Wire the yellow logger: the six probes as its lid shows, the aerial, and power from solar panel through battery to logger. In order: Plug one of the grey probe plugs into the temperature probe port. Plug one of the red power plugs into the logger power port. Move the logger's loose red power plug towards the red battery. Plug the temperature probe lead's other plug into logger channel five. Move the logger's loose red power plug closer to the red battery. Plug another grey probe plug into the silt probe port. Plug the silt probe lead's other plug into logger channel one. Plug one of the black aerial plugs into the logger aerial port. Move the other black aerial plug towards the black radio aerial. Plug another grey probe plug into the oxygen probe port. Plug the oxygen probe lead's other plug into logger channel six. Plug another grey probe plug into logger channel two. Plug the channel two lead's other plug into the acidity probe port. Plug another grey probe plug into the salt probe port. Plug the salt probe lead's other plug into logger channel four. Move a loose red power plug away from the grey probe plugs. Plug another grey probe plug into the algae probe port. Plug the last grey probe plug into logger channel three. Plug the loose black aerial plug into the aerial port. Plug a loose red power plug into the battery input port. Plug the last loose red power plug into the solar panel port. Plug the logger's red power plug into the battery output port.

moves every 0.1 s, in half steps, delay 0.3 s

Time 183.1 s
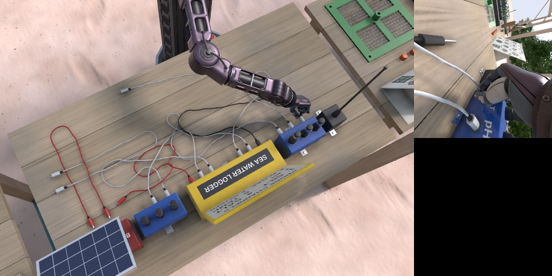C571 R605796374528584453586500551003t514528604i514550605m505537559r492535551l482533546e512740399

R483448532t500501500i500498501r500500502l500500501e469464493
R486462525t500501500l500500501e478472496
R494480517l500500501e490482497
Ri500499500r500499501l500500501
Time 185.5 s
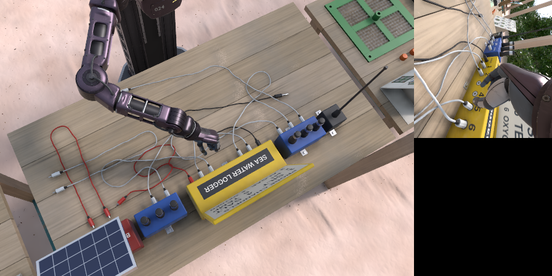C571 R516784333517584448595500531015t512520604i513559605m505536562r492533556l482533550e430732371

B499487494
hold
hold
hold
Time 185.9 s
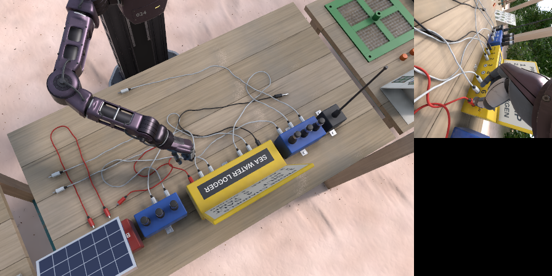C571 R498784326515584447596500527015t512520604i513559605m505536562r492533556l482533550e412732368

hold
hold
hold
hold
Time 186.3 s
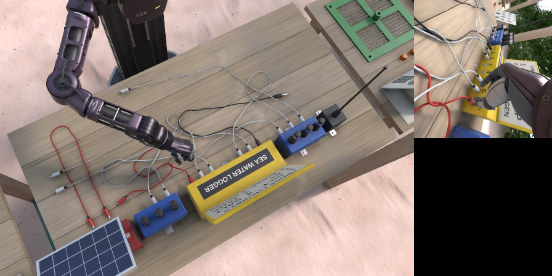C571 R498784326515584447596500527015t512520604i513559605m505536562r492533556l482533550e410732367

hold
R492498519504490504500
R480500538511478507500
R465500568520458514500
R451500593526442521500
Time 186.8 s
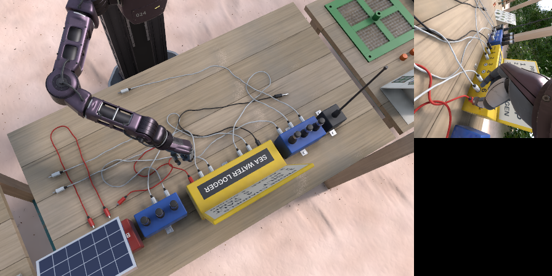C571 R498784326515584447596500527015t512520604i513559605m505536562r492533556l482533550e410732367

R445498614529430529500
R442500622529428533500e492490501
R440502627526426538500
R440502625522426540500
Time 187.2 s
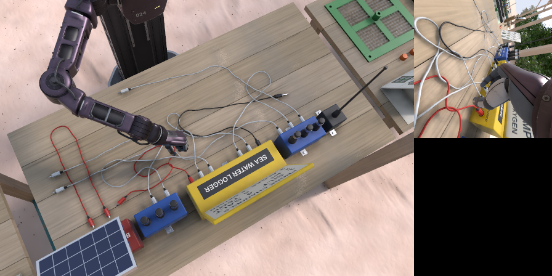C571 R491784337518590461587504549015t512520604i513559605m505536562r492533556l482533550e405732368

R438502625520426542500e523466492
R438502623520428542500
R436502621518430542500
R436504623514430543500
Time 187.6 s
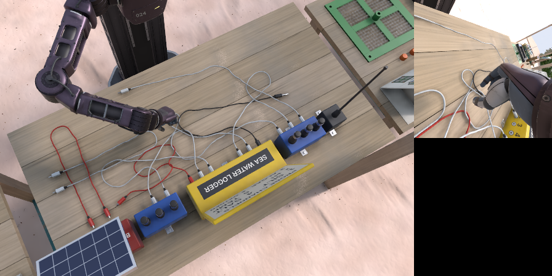C571 R479785362509598484552509585015t512520604i513559605m505536562r492533556l482533550e404730368

R434506623510428543500e592394497
R436508619506432542500e615388503
R439514595500444538500e605424508
R451524569499460528500e575488505
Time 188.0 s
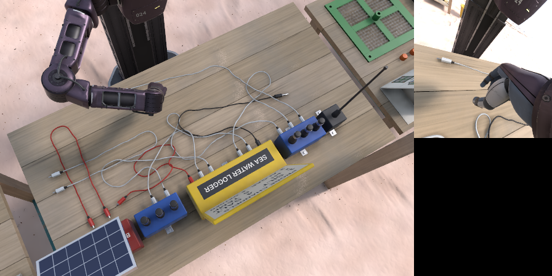C571 R466786385487599494504506600015t512520604i513559605m505536562r492533556l482533550e410725367

R463528536500476516500e544506502
R479526514
R492514503
hold
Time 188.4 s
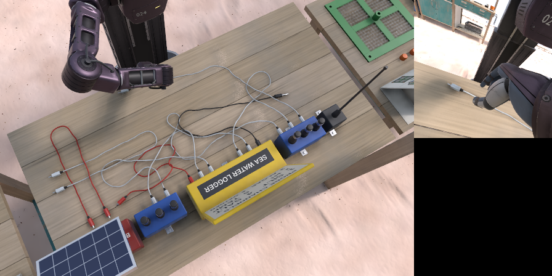C571 R454788404468594487465501594015t512520604i513559605m505536562r492533556l482533550e430711368

hold
hold
R490510499
R477520494
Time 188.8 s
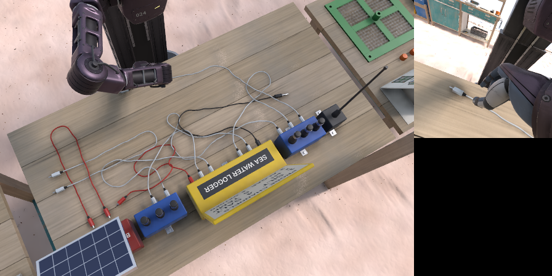C571 R451792405466593486461500592015t512520604i513559605m505536562r492533556l482533550e432712367

R463532488
R456538486498500500500
R461542488
R473538493
R487530495e498516498
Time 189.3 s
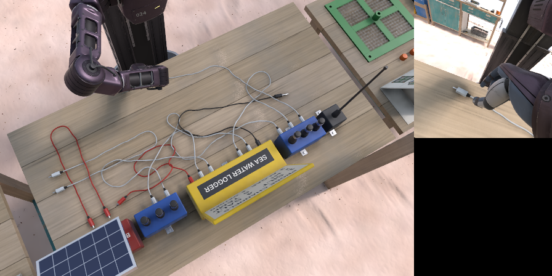C571 R447795404466593486461500592015t512520604i513559605m505536562r492533556l482533550e429715367

R494520499e504508500
R500510500
R500504502
hold
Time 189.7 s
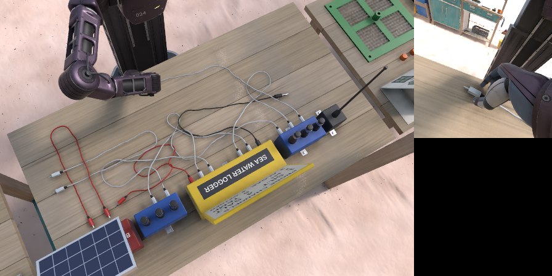C571 R441803402465593485461500592015t512520604i513559605m505536562r492533556l482533550e425719366

Rt500504500i500495500
hold
Rt500504500i500494500
Rt500504500i500494500
Rt500504500i501494500
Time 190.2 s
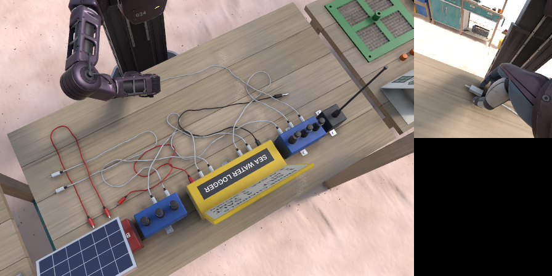C571 R441804402465593485461500592015t513520604i513559606m505536562r492533556l482533550e426720366

Ri501493499
Rt500504500i501493499
Rt500500499i500497499
Rt500509497i501490496m500500499r500501499l500500499
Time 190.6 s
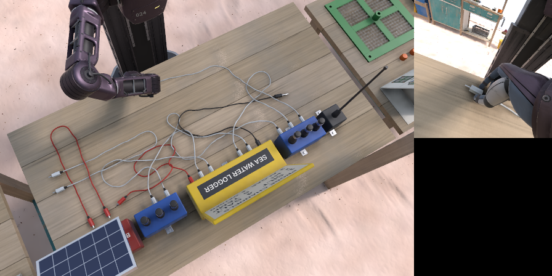C571 R441804402465593485461500592006t513525604i513553606m505536562r492533556l482533550e426720366

Rt502517493i503482492m500500498r500500497l500500498
Rt502521493i503481492m500500497
Rt501513496i502489496l501500498
R500498502t501510497i501491497m500500497r500500498l501500498
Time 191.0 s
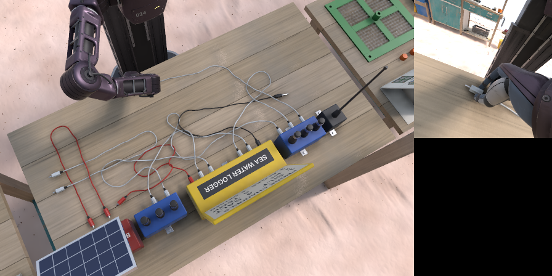C571 R441804402465593485461500592003t513526604i513548605m505536562r492534555l482533550e426720366

R500494502r500500498
R500482502m500500497r500500498l500500498
R502464502r500500498l500500498
R502446502
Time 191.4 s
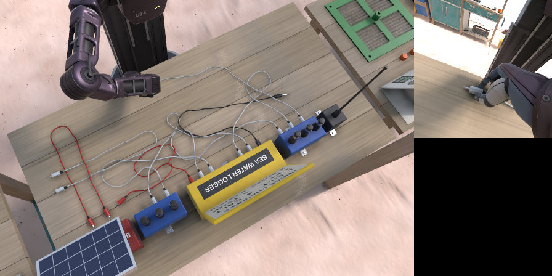C571 R441804402465593485461500592002t512528604i515549605m505536559r492533553l483533547e425720366

R500432502t503510497m500500498r500500498l500500498
R500432502
R500444502t503511497i501489496m500500498r500501498l500501499e487460509
R502466504t502513496i501486495m500501498l500501499
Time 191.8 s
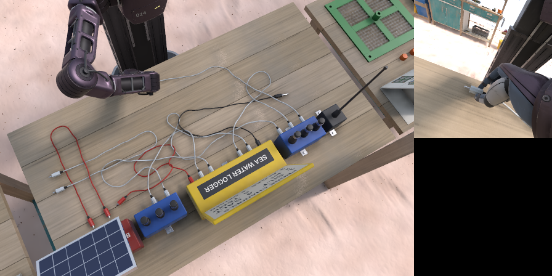C571 R441798402466593485461500592002t512528604i515549605m505536556r492533550l482533545e423716366

Rt502510497i501490496
Rr499501499l500501499
R500500500
Ri501490497
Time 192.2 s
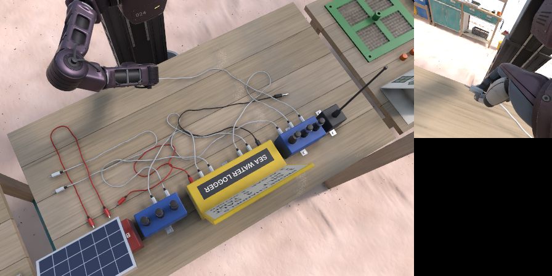C571 R441787402466593485461501592003t513527604i514549605m505537554r492534548l482534544e420708368

B501500500
Rt501510497r500501500 B508502500
B521506501
B536511501
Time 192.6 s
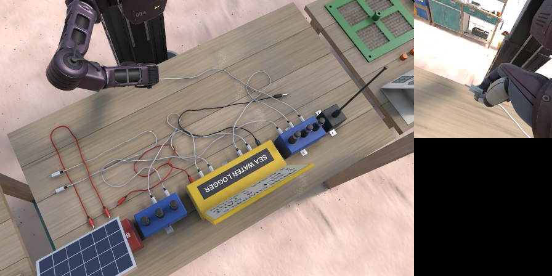C571 R441787402465593485461500592003t514527604i514549605m505537553r491535547l482535543e420708368

B548515502
B555517502
B558517502
B556516502
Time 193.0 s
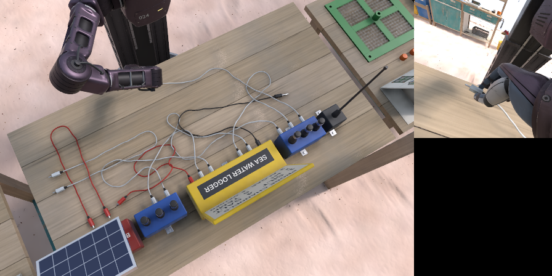C571 R446787397466593484461501592003t514527604i514549606m505537553r491535547l482535543e426708362

B549514502
B538511501
B525507500
hold
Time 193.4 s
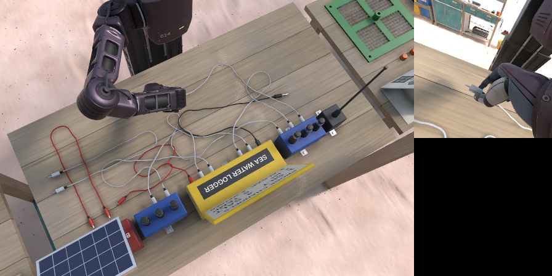C571 R465787379465593485460500592003t514527604i514549606m505537553r491535547l482535543e444708345

hold
hold
hold
hold
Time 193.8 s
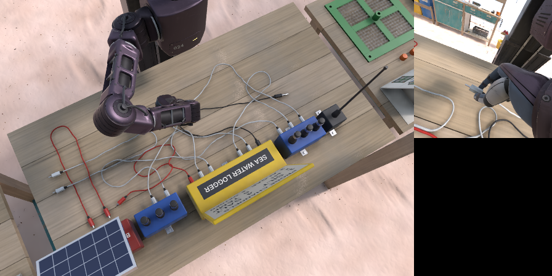C571 R474787370465593485460500592003t514527604i514549606m505537553r491535547l482535543e452708337

hold
hold
hold
R512498497498488498500
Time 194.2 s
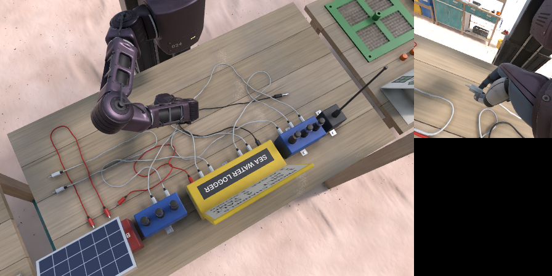C571 R473787371466593485460500592003t514527604i514549606m505537553r491535547l482535543e452708337

R527498487494474497500t500510497r500501499e545488504
R550500475489450493500e588468513
R567500465485430489500e615444529
R576498458484418485500e608448535
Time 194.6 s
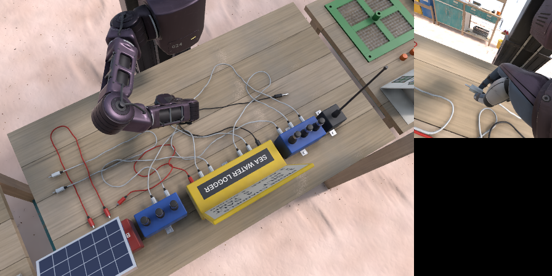C571 R473787371466593484458501591003t514527604i514549606m505537553r491535547l482535543e453708337

R580496454484412481500t501511497i502488496e584456538
R580498452488410479500t501513496i502486494e557468530
R579500450492408479500t501515495i502484493e534476521
R581502448496410476500t502518494i503482492e509486509
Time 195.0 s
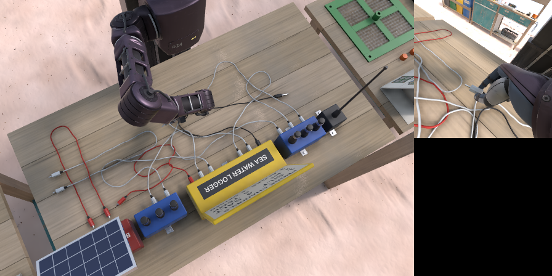C571 R486787364483592465425511565003t513528604i514549606m505537553r492536547l482535543e472699342

R583504443498410476500t502520492i504480491e488492499
R581504442502414476500t502522491i504478490e471498493
R575506444504420478500e456514480
R561512450504438483500e453532473
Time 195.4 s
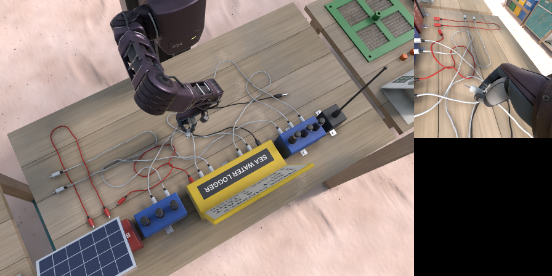C571 R502787353520590461404526511003t513528604i513548605m505537553r492536547l482535543e480695346

R546522457503458490500i504478489e469542475
R533530465501478494500
R521530472e492538485
R512524481e493538487
